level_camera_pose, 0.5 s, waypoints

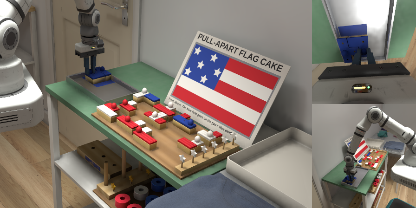R -234 754 1782, 0 100 0, -77 0 -63, 17. Base. Camera 803, 2 45 89, 100 -5 0
R442688695500600500423500437017 B500500500

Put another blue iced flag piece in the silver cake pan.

R442689695499600500423499437034
